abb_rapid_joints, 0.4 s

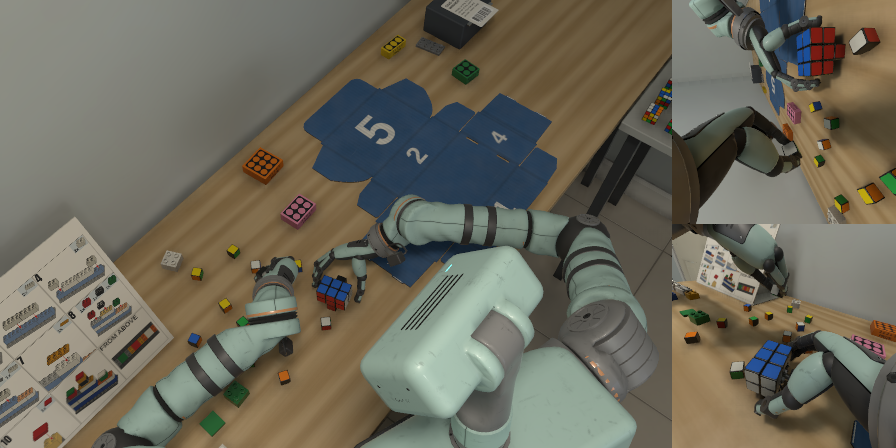R joints 50 48 -48 104 96 -52 37, 470 -37 31, -37 50 -78, 80 60 0, 70, tips 13 -2 104, 20 81 105, 5 81 105. L joints 59 47 -53 125 45 -85 26, 528 77 104, 66 27 -70, -39 92 -1, 7, tips 12 -25 104, 13 -51 106, 6 -38 53. Torso joints 184. Base. Camera -49 246 1185, 47 -26 -84, -49 -87 -1
T_ROB_R: MoveAbsJ [50.4,48.0,-48.2,104.0,96.2,-52.4,37.4], vmax, fine, tool0;
T_ROB_R: g_MoveTo 70.4;
T_ROB_R: Set_thumb [13.0,-2.1,104.0];
T_ROB_R: Set_index [19.9,81.1,105.4];
T_ROB_R: Set_middle [5.2,80.8,105.5];
T_ROB_L: MoveAbsJ [59.4,46.7,-53.5,125.0,44.6,-84.8,26.3], vmax, fine, tool0;
T_ROB_L: g_MoveTo 6.6;
T_ROB_L: Set_thumb [11.6,-25.0,104.3];
T_ROB_L: Set_index [13.2,-51.0,105.6];
T_ROB_L: Set_middle [5.6,-37.5,52.5];
Set_torso [183.6];
Set_base [0.0,0.0,0.0];

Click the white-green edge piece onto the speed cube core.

T_ROB_R: MoveAbsJ [59.4,47.5,-56.6,114.7,70.4,-68.8,62.0], vmax, fine, tool0;
T_ROB_R: g_MoveTo 65.9;
T_ROB_R: Set_thumb [12.5,0.1,104.6];
T_ROB_R: Set_index [19.9,78.2,105.4];
T_ROB_R: Set_middle [5.2,78.9,105.5];
T_ROB_L: g_MoveTo 0.0;
T_ROB_L: Set_thumb [12.4,-36.0,101.3];
T_ROB_L: Set_index [15.1,-39.2,102.0];
T_ROB_L: Set_middle [5.5,-37.5,52.4];
Set_base [0.0,-0.1,0.0];
